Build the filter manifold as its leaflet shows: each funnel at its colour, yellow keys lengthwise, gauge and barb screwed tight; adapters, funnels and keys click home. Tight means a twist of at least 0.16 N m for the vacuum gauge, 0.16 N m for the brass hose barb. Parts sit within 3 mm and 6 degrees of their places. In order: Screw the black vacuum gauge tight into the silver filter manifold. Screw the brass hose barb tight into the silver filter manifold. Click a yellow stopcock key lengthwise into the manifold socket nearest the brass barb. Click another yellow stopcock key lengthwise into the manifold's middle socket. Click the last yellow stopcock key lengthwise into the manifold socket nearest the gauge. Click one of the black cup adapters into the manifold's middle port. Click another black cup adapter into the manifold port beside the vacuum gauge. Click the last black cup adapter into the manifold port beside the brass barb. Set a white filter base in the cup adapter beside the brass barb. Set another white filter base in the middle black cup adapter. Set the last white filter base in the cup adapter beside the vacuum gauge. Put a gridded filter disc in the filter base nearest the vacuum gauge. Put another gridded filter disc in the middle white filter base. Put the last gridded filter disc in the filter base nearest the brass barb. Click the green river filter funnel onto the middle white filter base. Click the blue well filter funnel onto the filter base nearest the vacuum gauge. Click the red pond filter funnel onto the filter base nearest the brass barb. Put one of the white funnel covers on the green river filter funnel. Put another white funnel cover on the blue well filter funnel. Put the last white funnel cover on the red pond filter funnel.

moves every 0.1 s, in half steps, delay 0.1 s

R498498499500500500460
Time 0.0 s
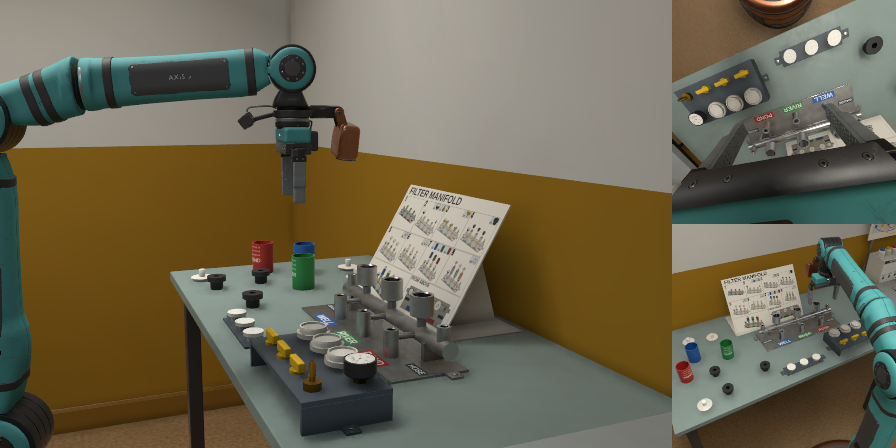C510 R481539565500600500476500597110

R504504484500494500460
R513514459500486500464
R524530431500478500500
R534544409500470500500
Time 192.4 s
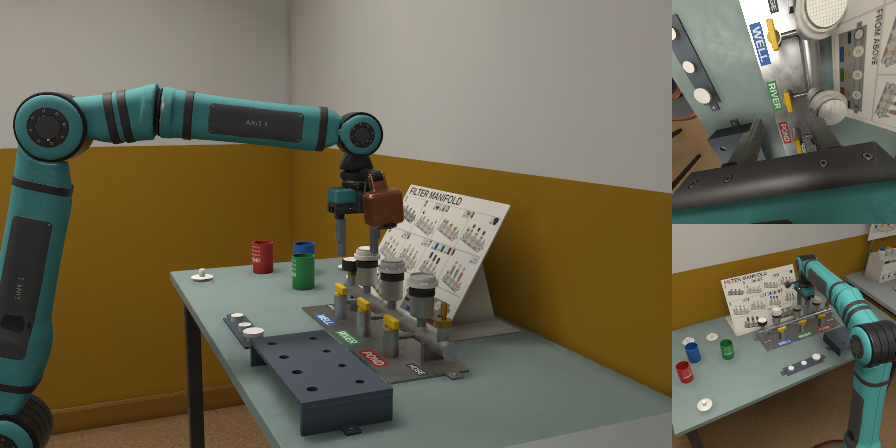C510 R507571578500600500593499536058

R382558478
R382560478
R383560477
R383560477
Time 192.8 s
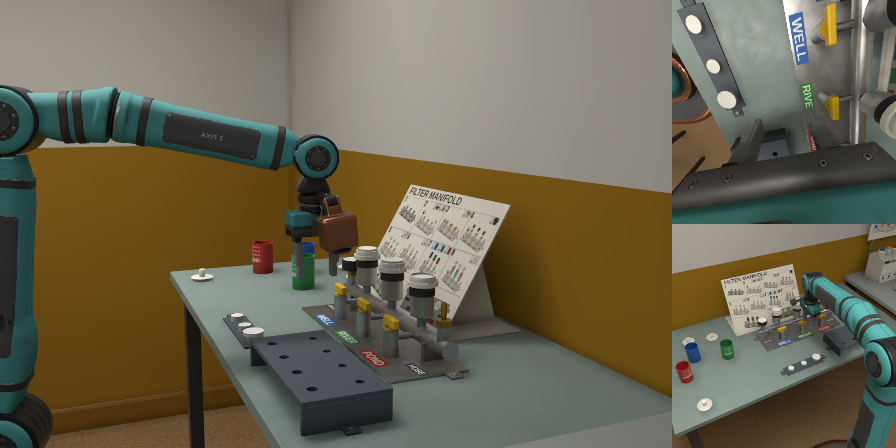C510 R487581574500600500593499536058

R384558478
R390558481
R400556482
R424552485
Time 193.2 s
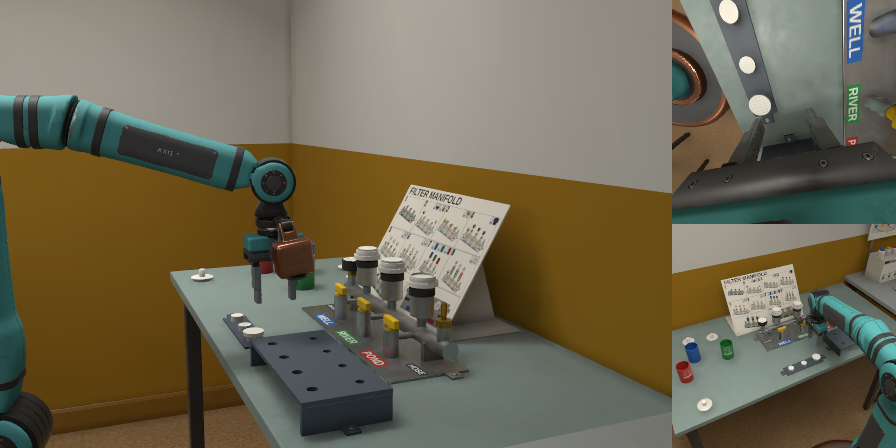C510 R467592571501600500593499536058

R448546490
R473530495
hold
R496500500
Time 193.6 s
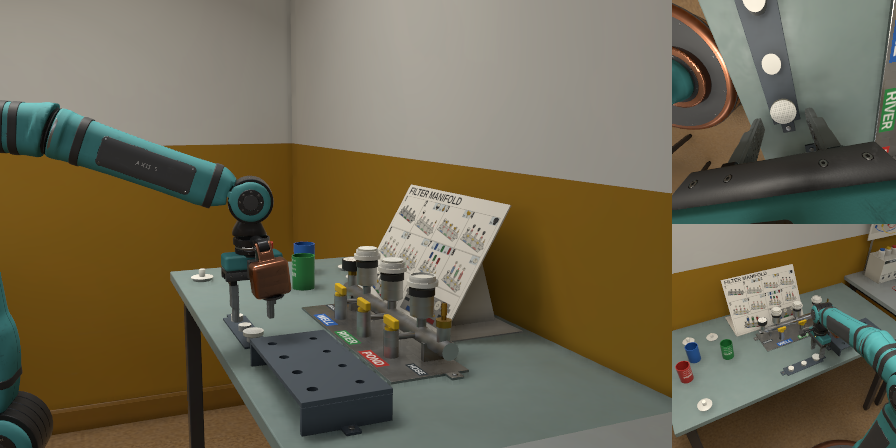C510 R461599569500600500593500536058

hold
hold
R498514499
R498528499
R497536501
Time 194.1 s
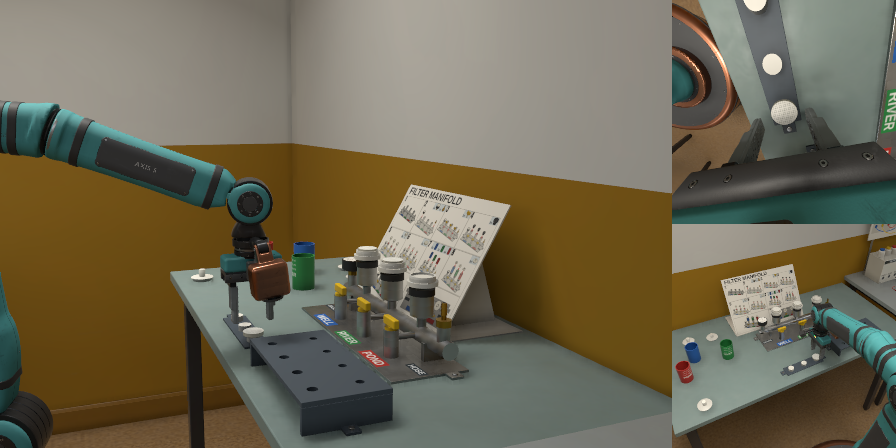C510 R461601569500600500593500536058

R499528502
R499516502
hold
R498500499
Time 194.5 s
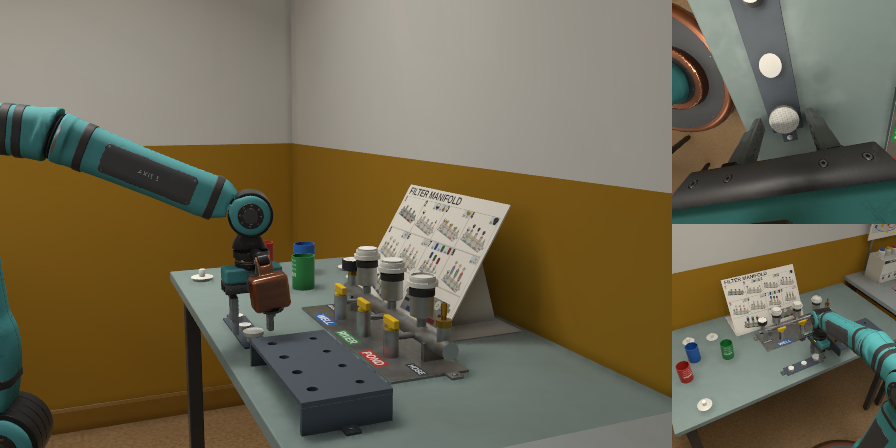C510 R461605570500600500593500536058

hold
hold
R498498499500500500478
hold
hold
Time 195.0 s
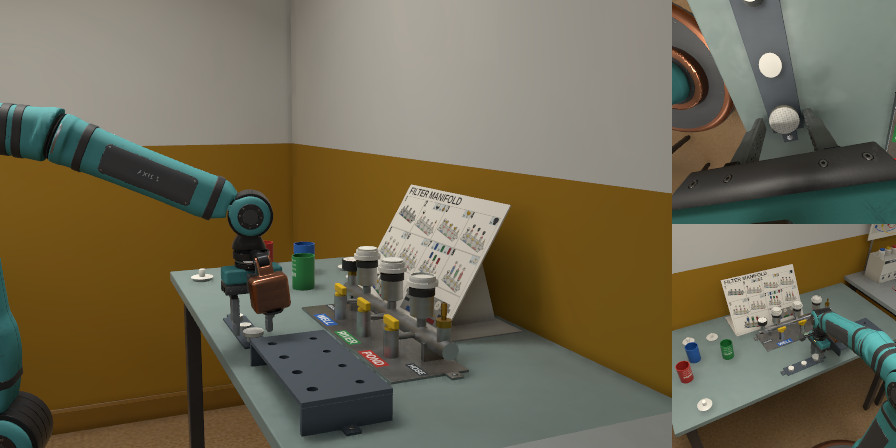C510 R461605569500600500593500536039

hold
hold
R497498501500500500495
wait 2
R504470497
R514444496
R539426492
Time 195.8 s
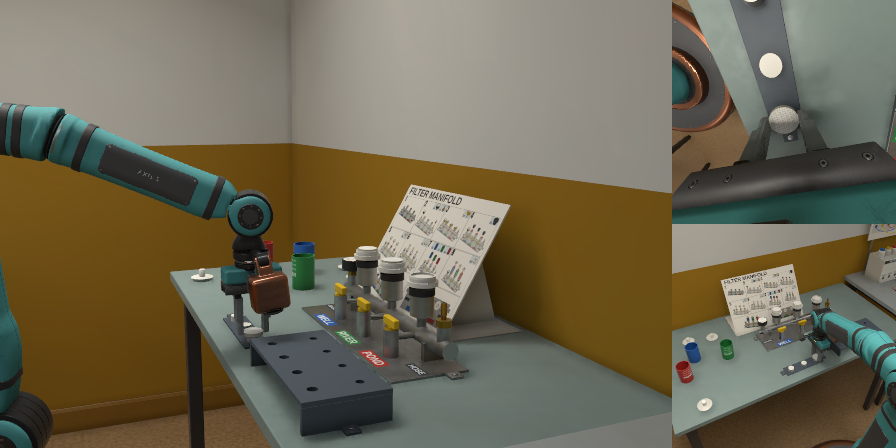C510 R461603569500600500593500536039

R567428486
R595438481
R610444478
R615448477
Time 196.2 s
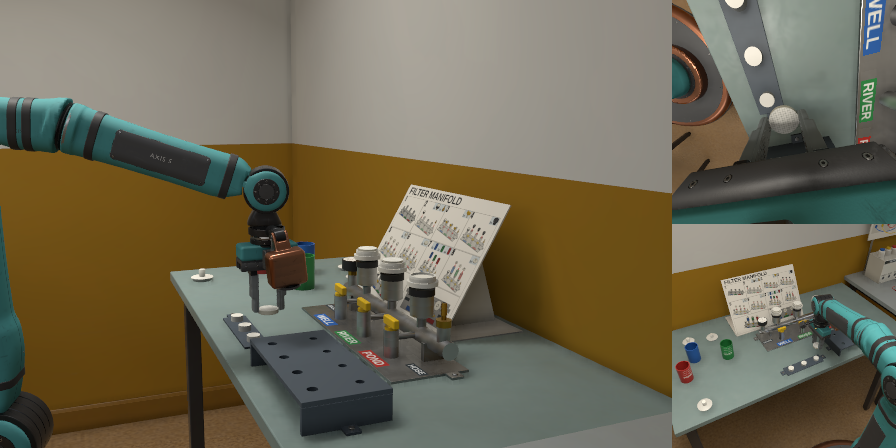C510 R473591567500600500593500536039

R616448475
R616448475
R616448475
R617448478
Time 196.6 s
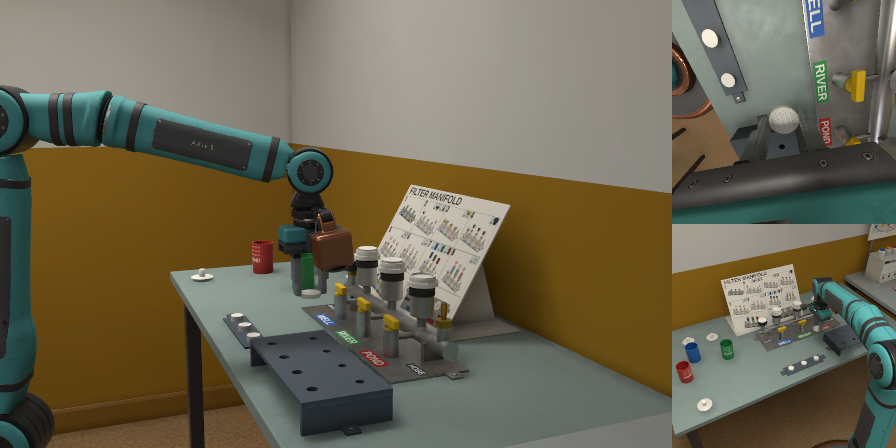C510 R494582563500600500593500536039

R618448476
R617448478
R615450477
R615450477
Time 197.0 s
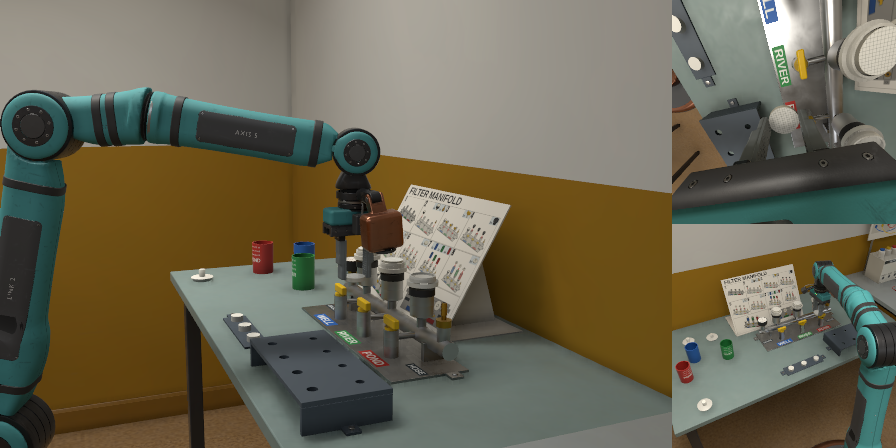C510 R515573559500600500593500536039

R611452476
R600466480
R584482484
R556508490
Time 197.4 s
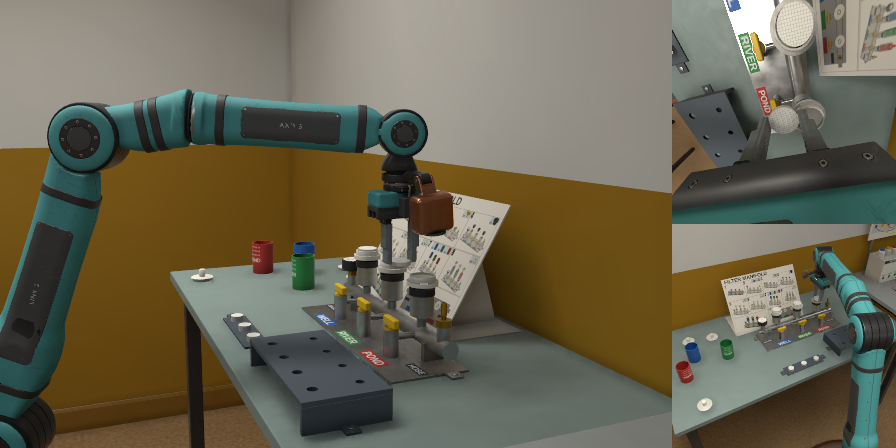C510 R534566555500600500593500536039

R533526493
R513526498
hold
hold
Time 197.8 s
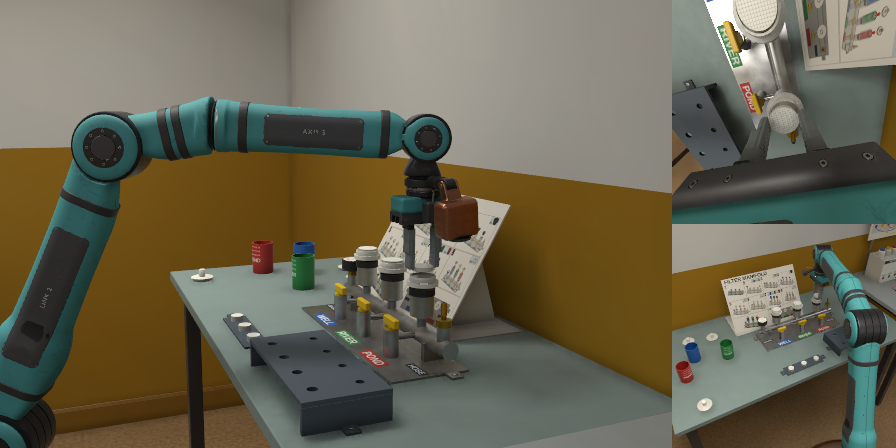C510 R541570553500600500593500536039

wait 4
R498498504
hold
hold
R497496501
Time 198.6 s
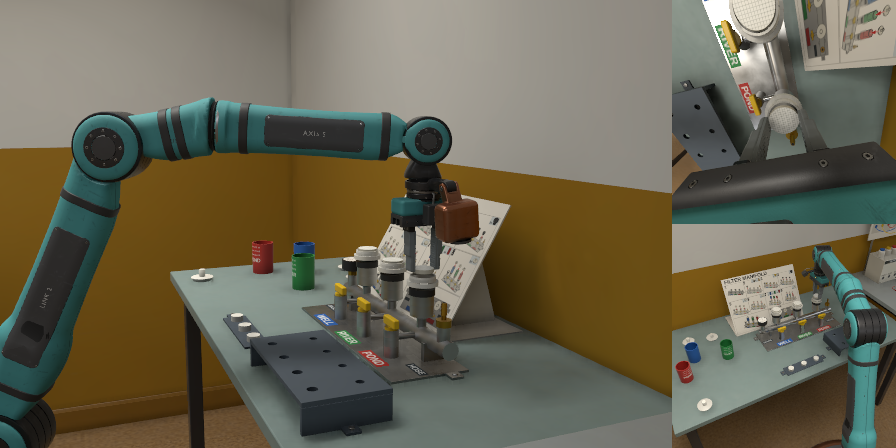C510 R541570554500600500593500536039

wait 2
R497498501
R497502501
R497506501
R497508501
R497510501
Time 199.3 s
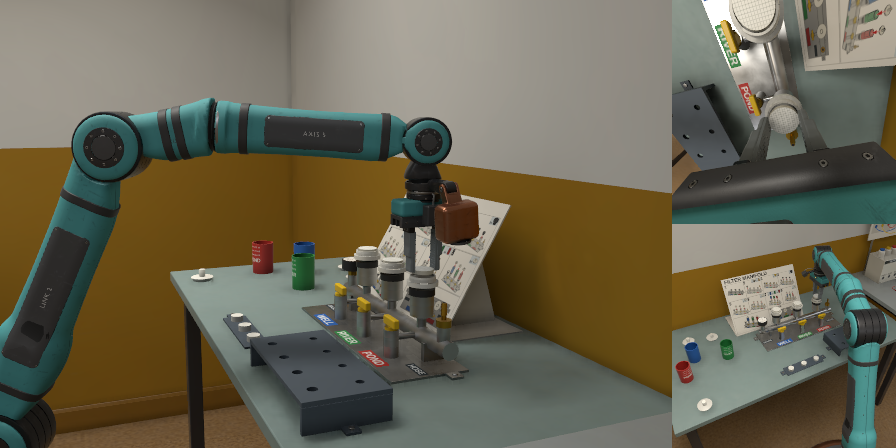C510 R541571554500600500593500536039

R497512501
R497512501
hold
R499498502
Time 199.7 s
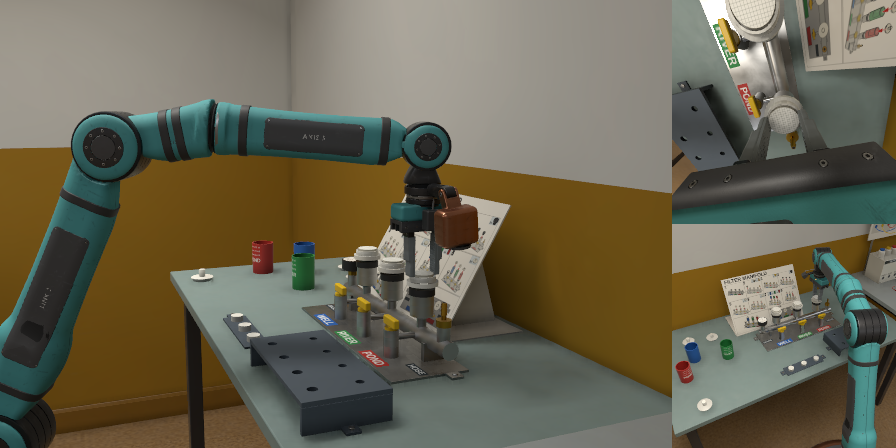C510 R541572554500600500593500536039

hold
hold
hold
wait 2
R497498501500500500519
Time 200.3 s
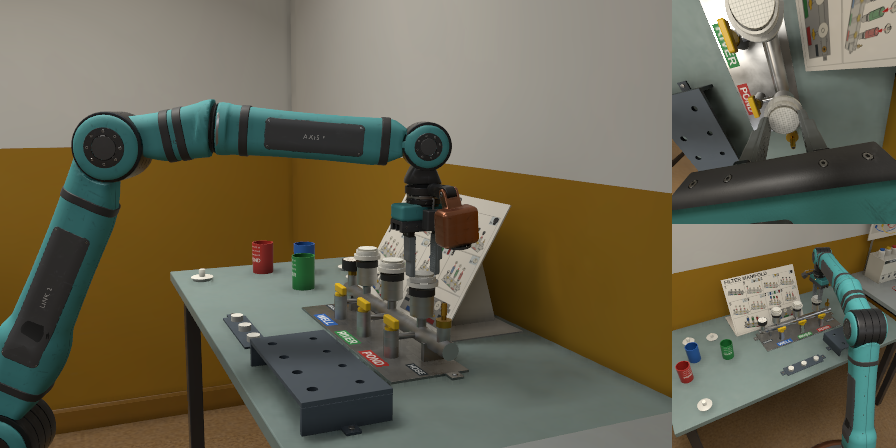C510 R541572554500600500593500536039

hold
hold
R497496501
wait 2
R495470504498500499520
R492446510
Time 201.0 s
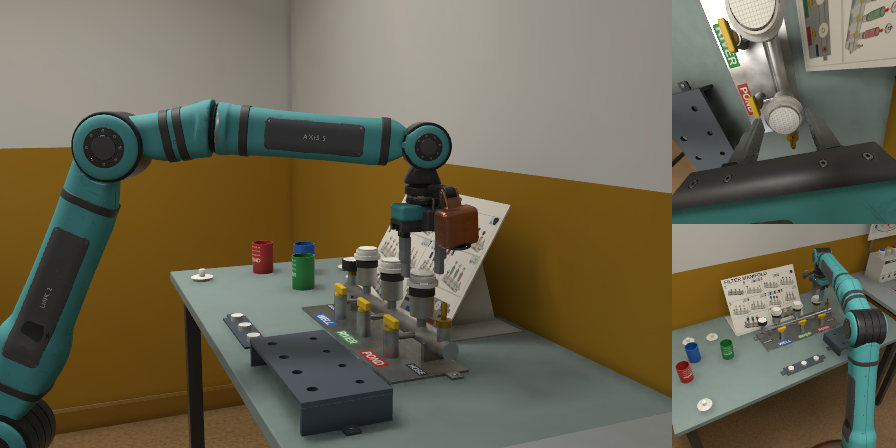C510 R541572554500600500593500536066

R483438532
R470454554
R458478584
R448494604
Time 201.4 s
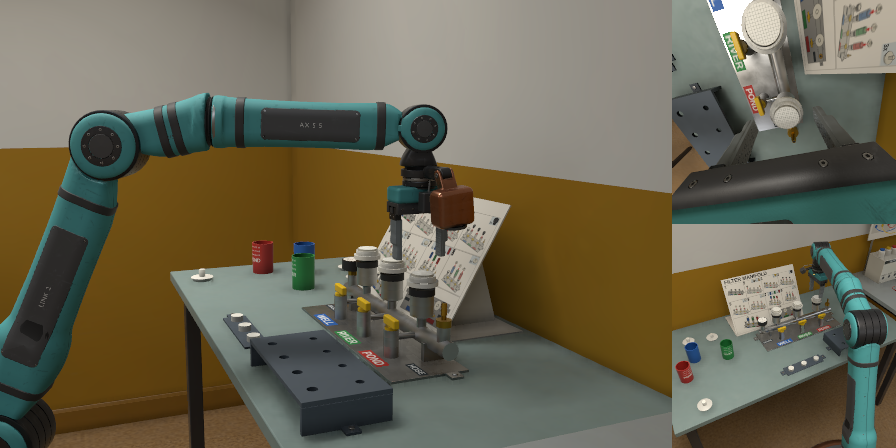C510 R538564560500600500593500536078

R442504614
R439508619
R439508619
R439508619
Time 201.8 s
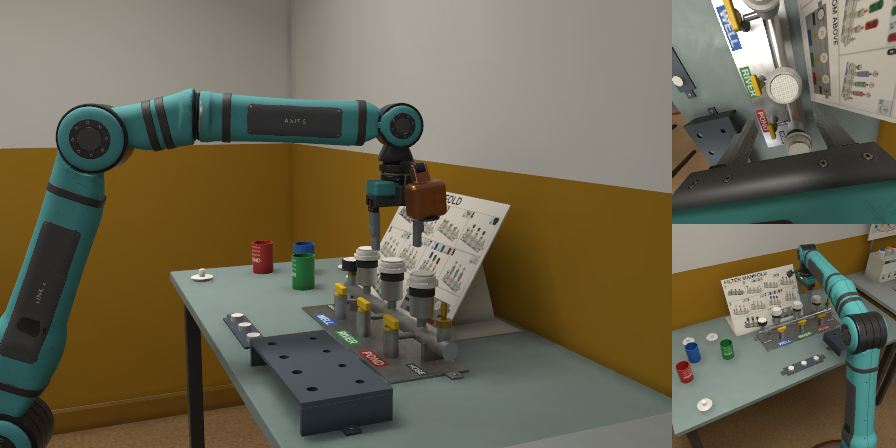C510 R528565579500600499593500536078

R439508619
R440508618
R440508618
R440508618
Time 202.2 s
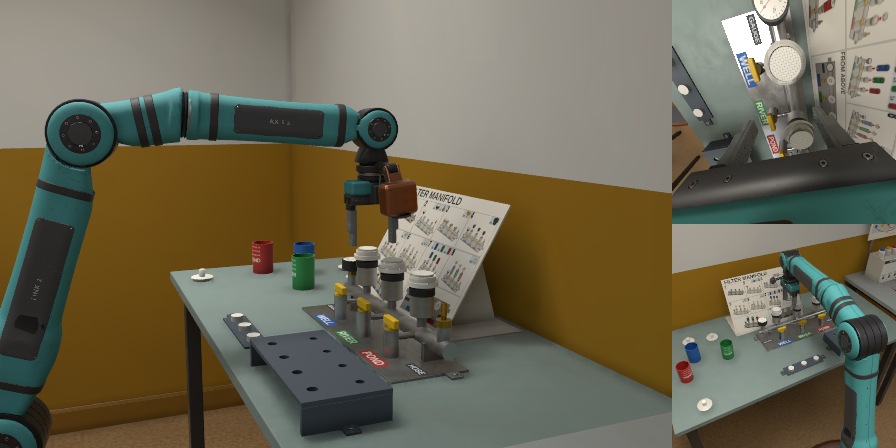C510 R518566600500600499593500536078

R440510618
R440510618
R438514617
R438518617
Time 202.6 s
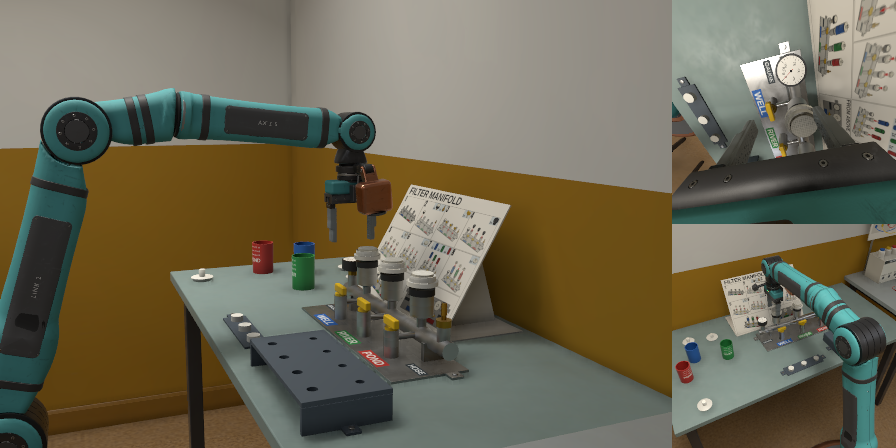C510 R506569624500600499593500536078

R441520616
R441520616
R441520616
R441520616
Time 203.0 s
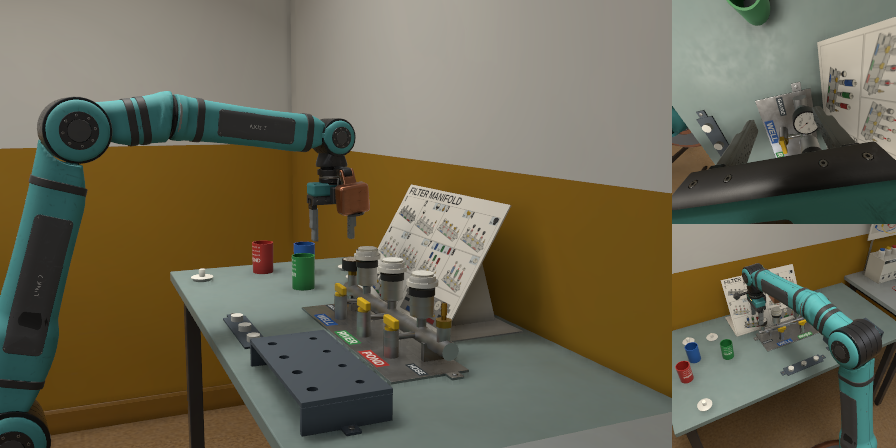C510 R497573642501600499593500536078

R442520614
R442520614
R443522608
R449526597
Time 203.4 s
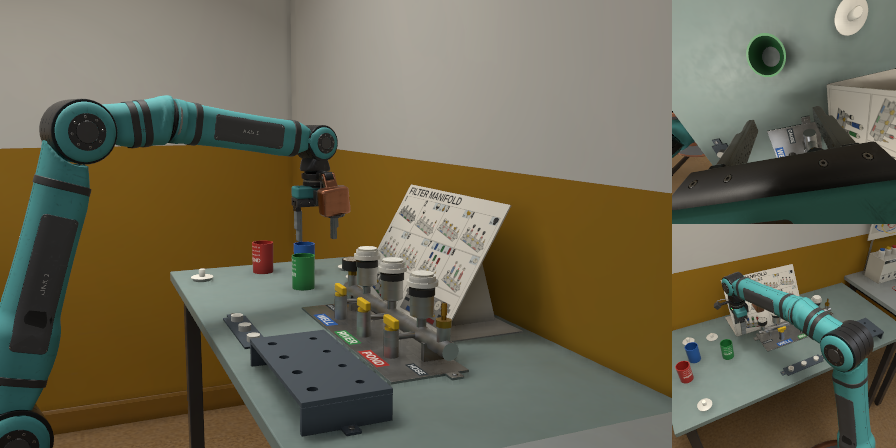C510 R487576663501600499593500536078

R462532573
R474534547
R487524523
R493512508
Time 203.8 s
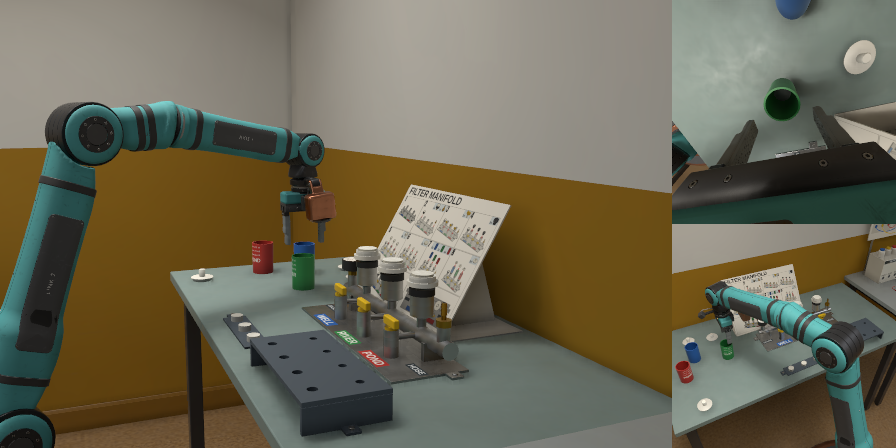C510 R481583675500600499593500536078

hold
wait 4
R499496497
R500496496
hold
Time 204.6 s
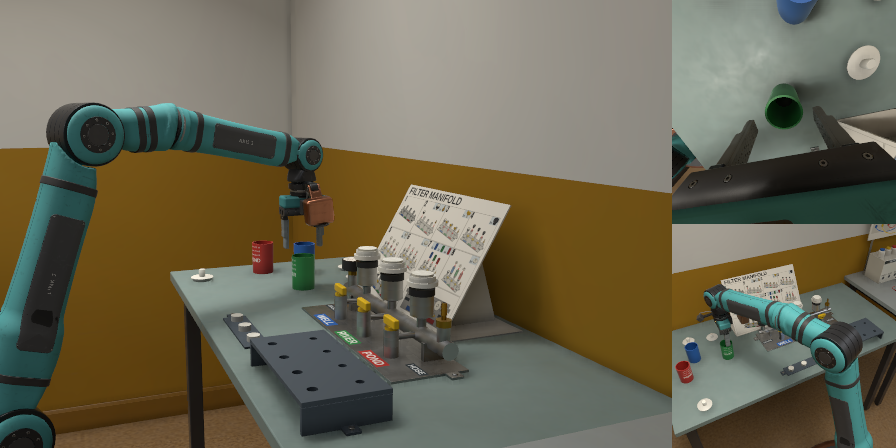C510 R480584676500600499593500536078

R500496496
hold
hold
R497518496
R497538496
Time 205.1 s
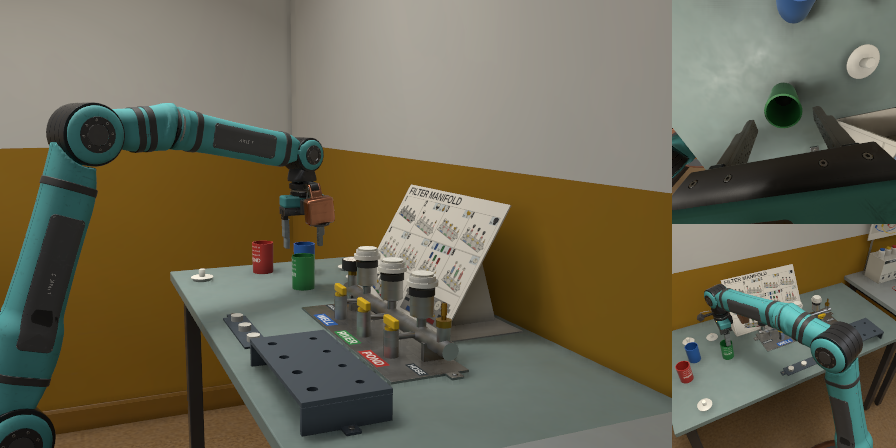C510 R481584675500600499593500536078

R498556499
R498558499
R498548499
R497536496
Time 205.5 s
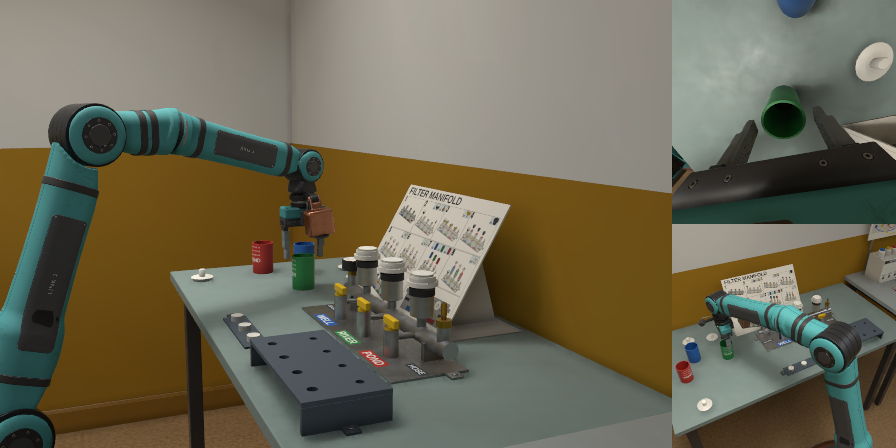C510 R480593676500600499593500536078

R499518497
hold
hold
hold
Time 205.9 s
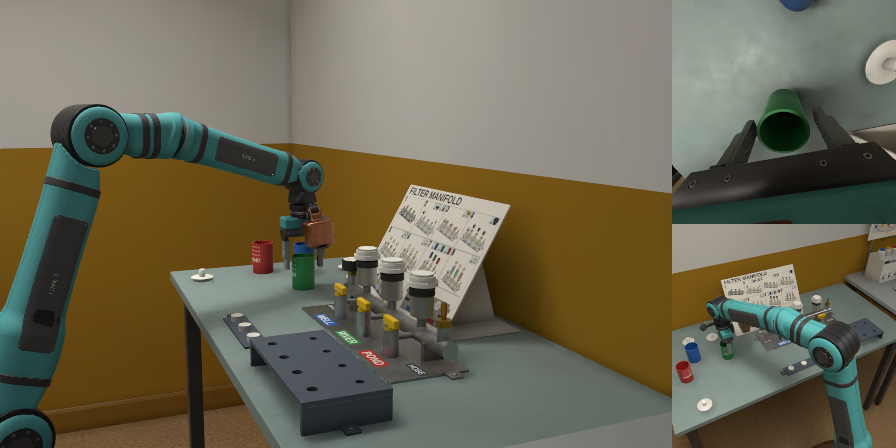C510 R481597675500600499593500536078

R496498498500500500473
hold
hold
R499496497
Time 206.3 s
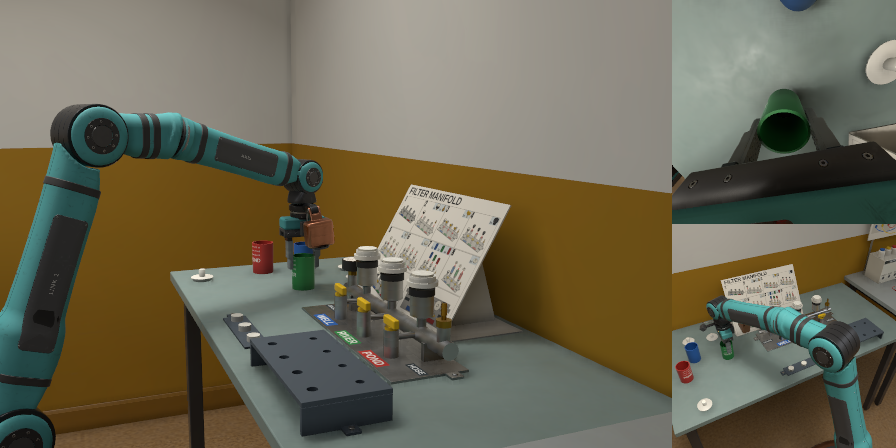C510 R480597675500600499593500536057

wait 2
R501468494500500500490
R506440485
R517418461
R530414437
R545422413
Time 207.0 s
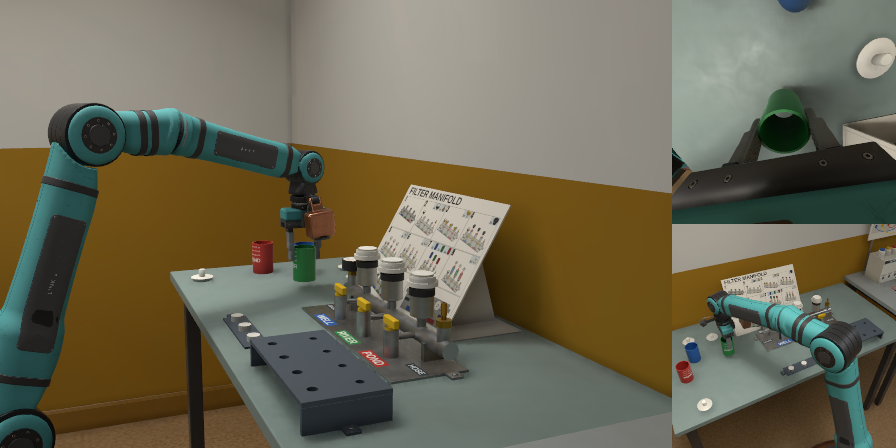C510 R482588672500600499593500536057

R551426403
R552430396
R552430396
R553430395
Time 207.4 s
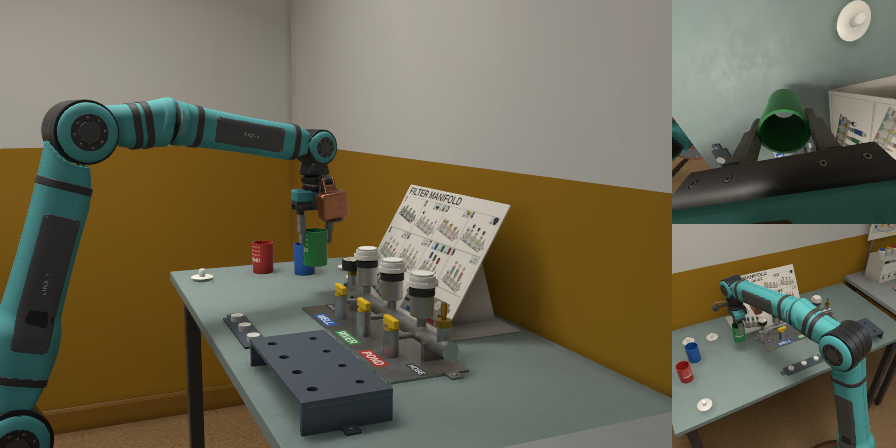C510 R491575655500600500593500536057

R553432395
R553432395
R552434394
R554438393
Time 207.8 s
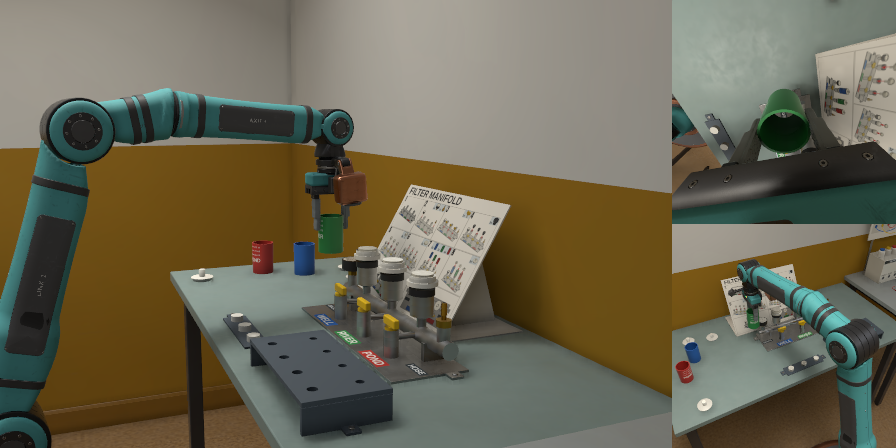C510 R501563637500600500593500536057

R555444391
R557456388500500500500
R559466384
R560476382
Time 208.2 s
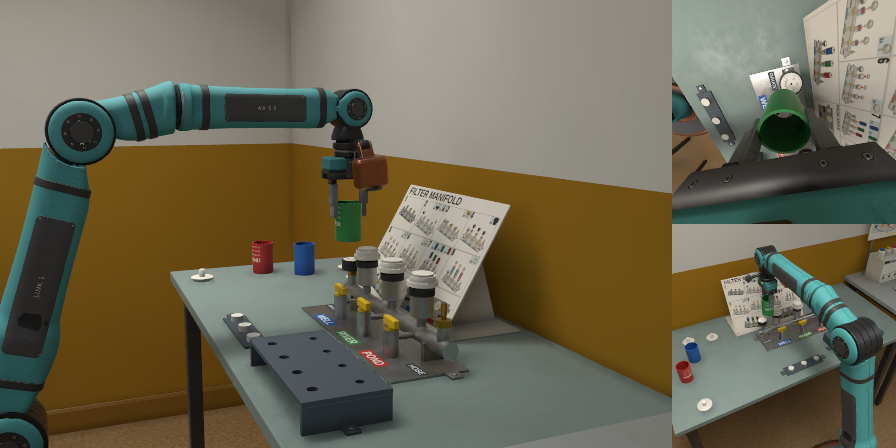C510 R511554618500600500593500536057

R560482382
R560484382
R557486383
R552494394
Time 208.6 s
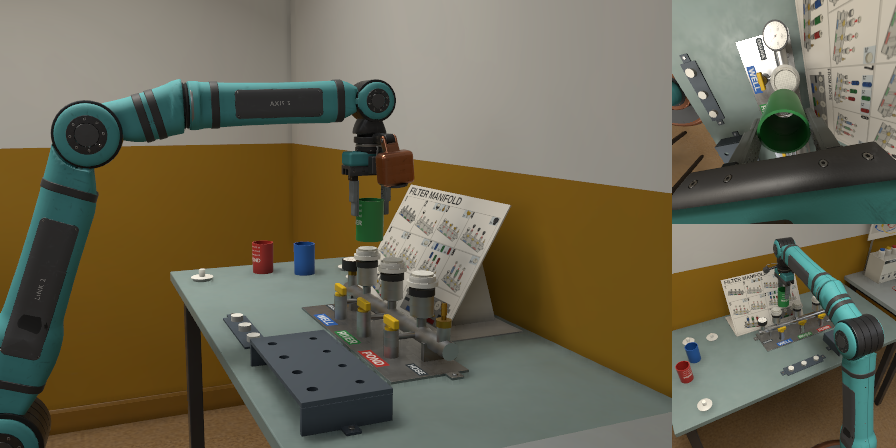C510 R522551598500600500593500536057

R544506412
R530524441
R517534466
R505530487
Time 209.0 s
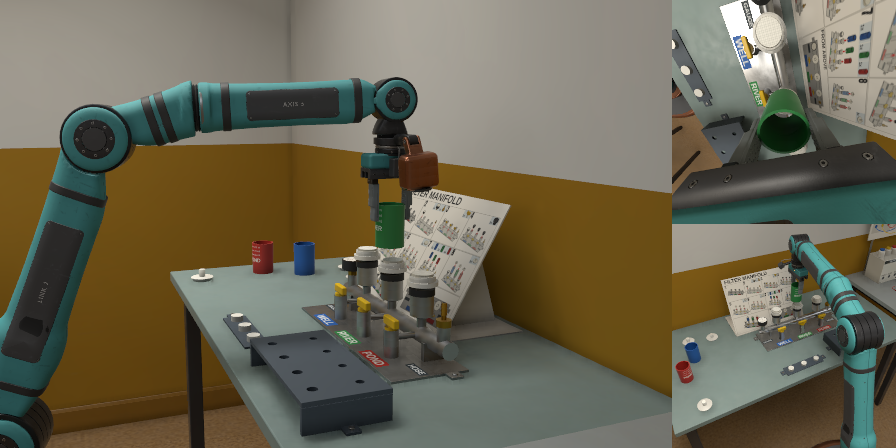C510 R529553583500600500593500536057

hold
R498502499
hold
hold
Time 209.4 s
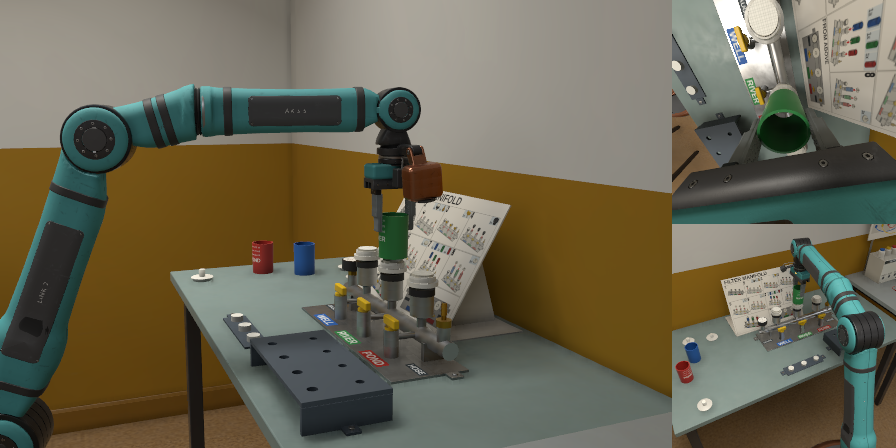C510 R530557582500600500593500536057

hold
hold
R496498503
hold
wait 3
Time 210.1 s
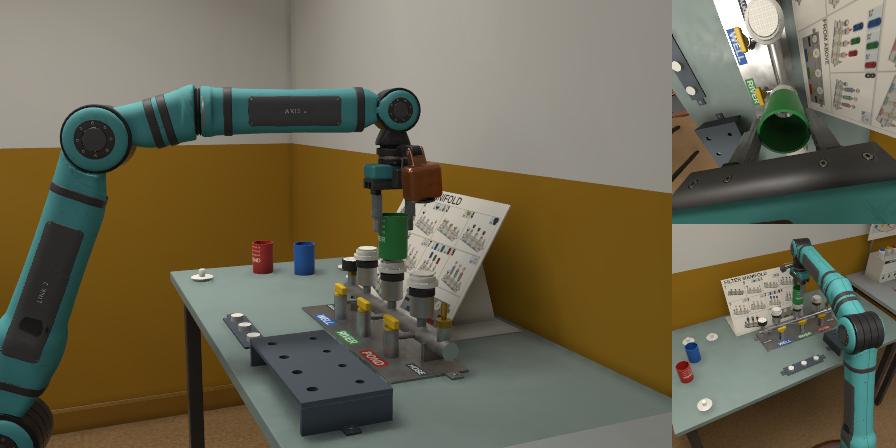C510 R530557582500600500593500536057

R497498501
R497500501
R497504501
R497508501
R497510501
R497512501
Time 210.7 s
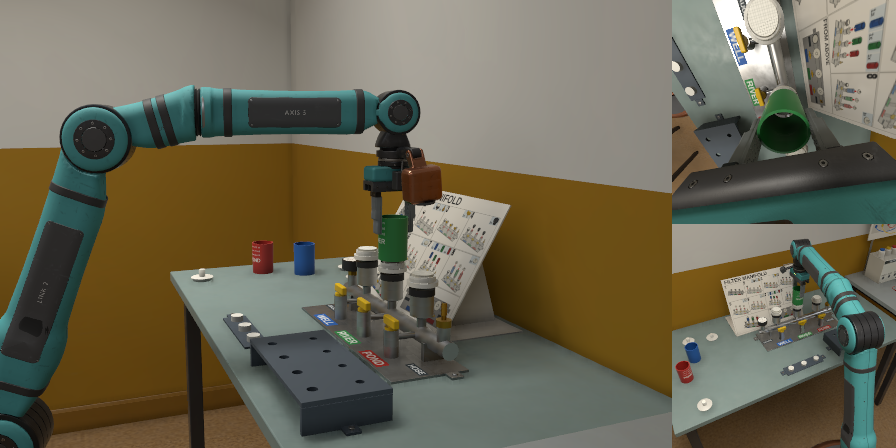C510 R530559582500600500593500536057

R497512501
R498512499
R498510499
R498510499
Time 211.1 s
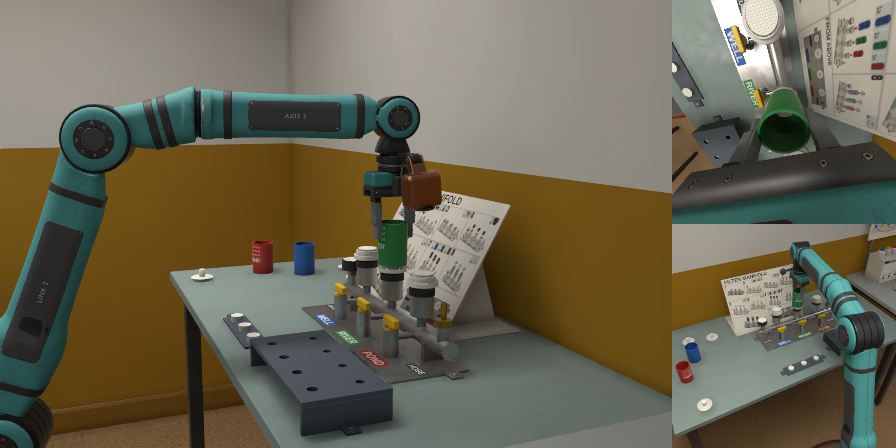C510 R530561582500600500593500536057

R497510501
R497514501
R499518502
R500522500
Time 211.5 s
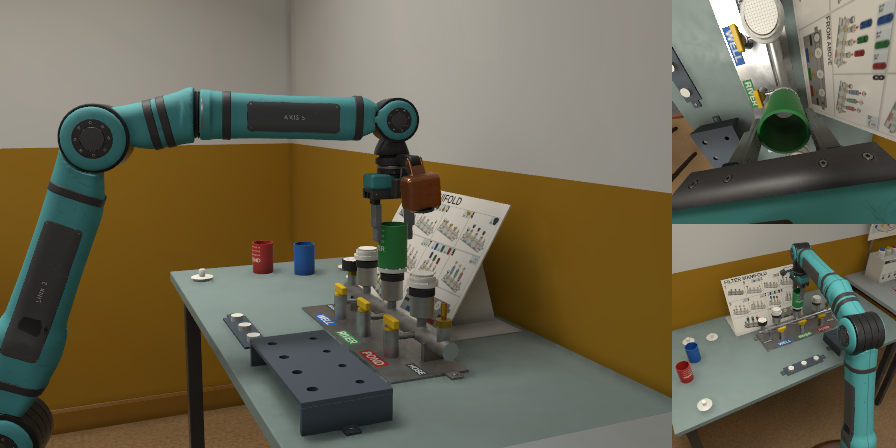C510 R529562582501600500593499536057

R500526500
R500530500
R500532500
R500498500500500500500
hold
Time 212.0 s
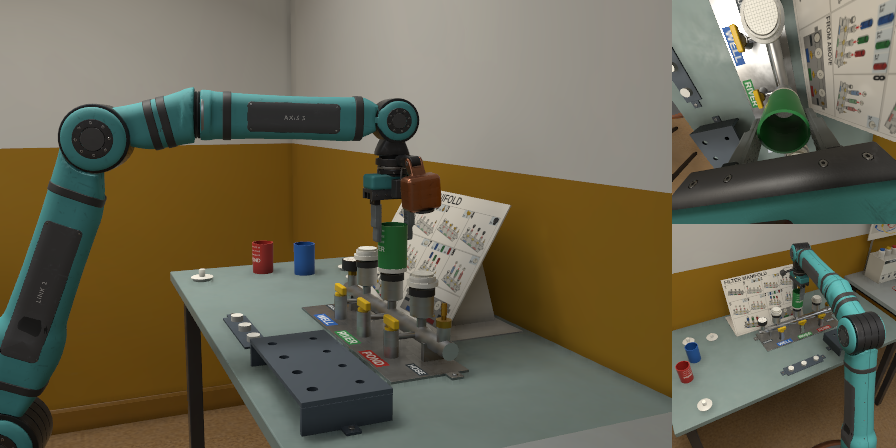C510 R530562582500600499593500536057

hold
hold
hold
hold
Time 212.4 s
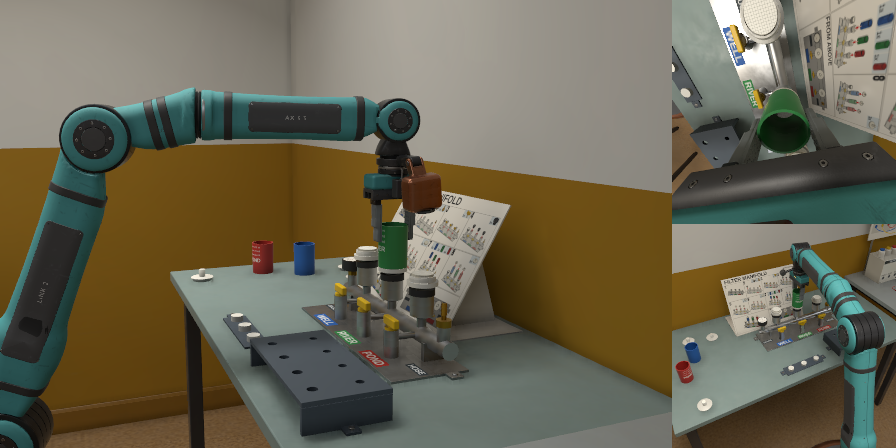C510 R530562582500600500593500536057

R498498499500500500521
hold
hold
hold
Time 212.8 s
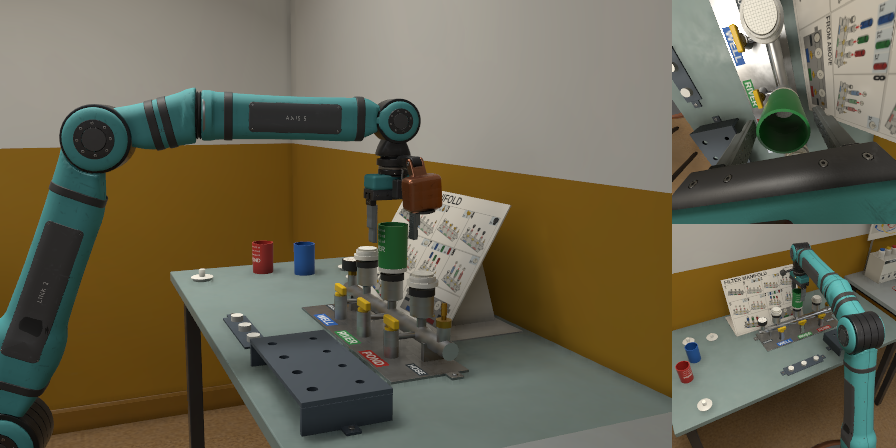C510 R530562582500600500593500536078

hold
R497498501
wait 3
R498466499
R497436501
R496412507
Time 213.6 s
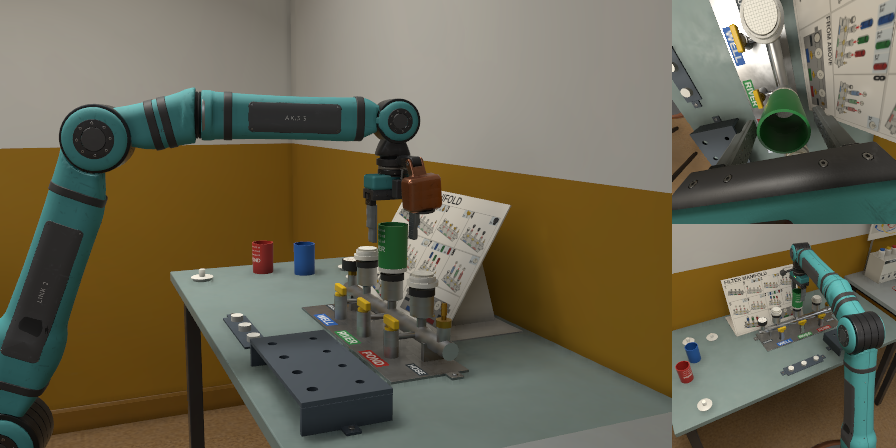C510 R530559582500600500593500536078

R489416519
R482442545
R471474573
R461504600
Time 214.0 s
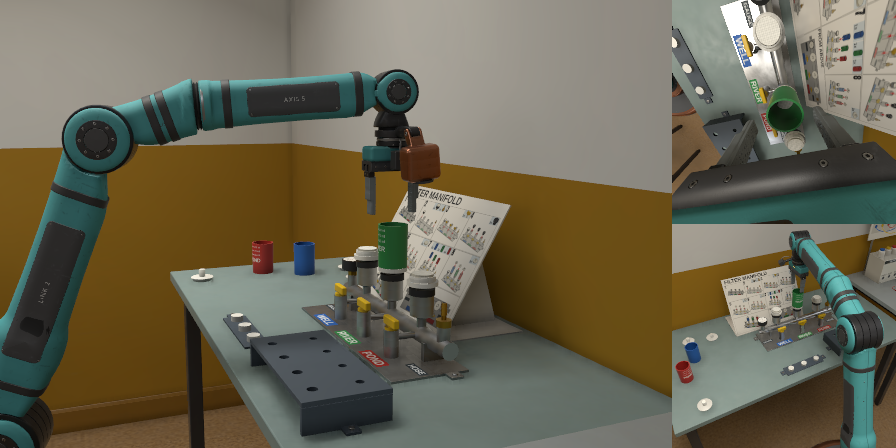C510 R528547587500600500593500536078

R453520615
R451528623
R450530625503500499500
R450532625
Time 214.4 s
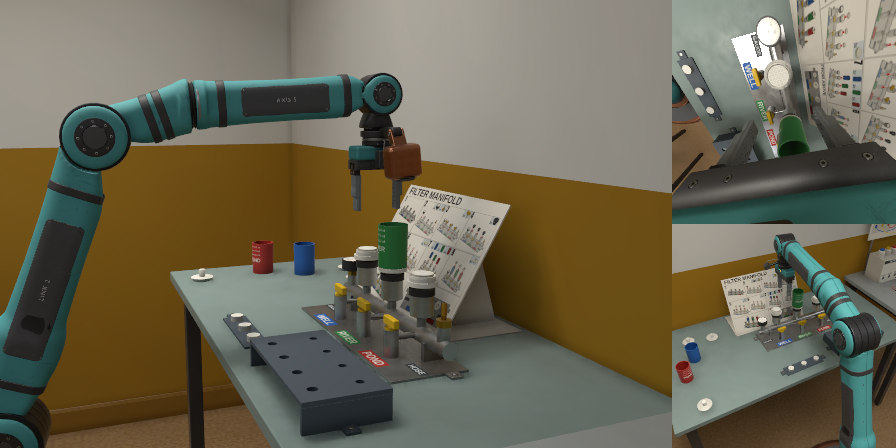C510 R520550607500600499593500536078

R450532625
R450530625
R451530626
R452530624
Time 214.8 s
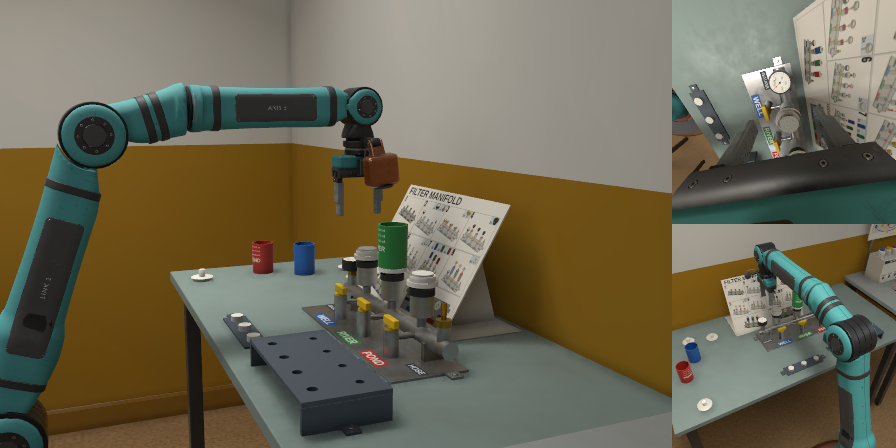C510 R512556629500600500593500536078

R451532623
R451530623
R451530623
R451530623
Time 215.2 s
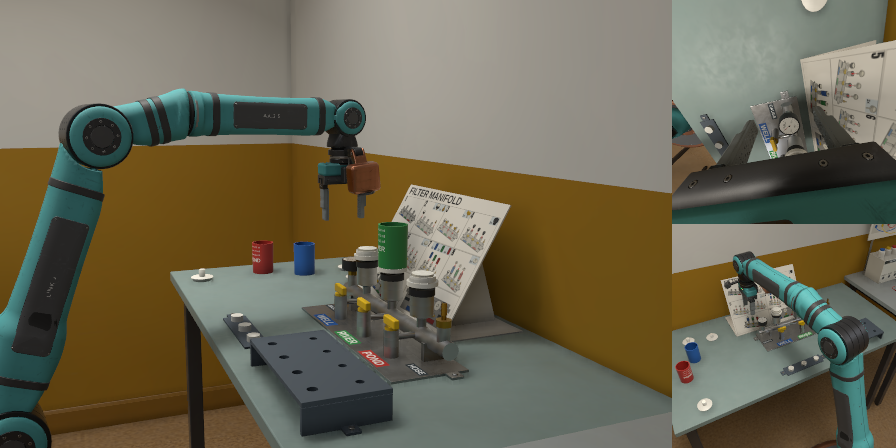C510 R504562651500600500593500536078

R451530623
R451530623
R452530624
R451530622
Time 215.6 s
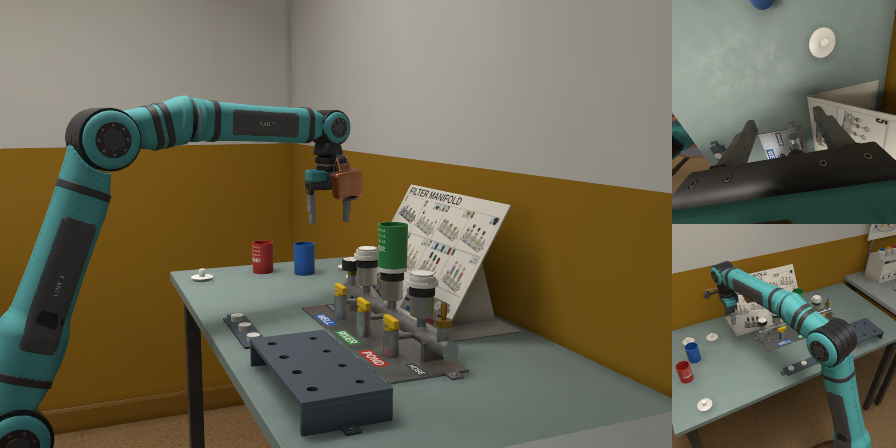C510 R495568674501600500593500536078

R451532622
R451530622
R451530623
R453532618
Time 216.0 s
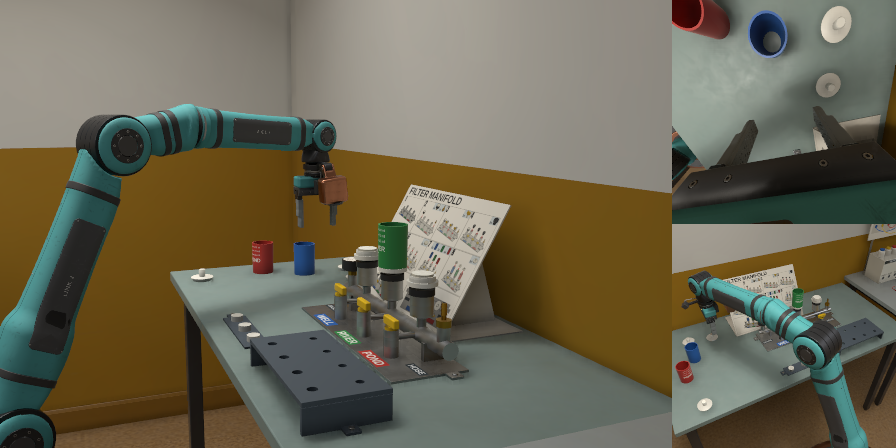C510 R487574696500600500593500536078

R457534607
R468538578
R478540552
R487528523
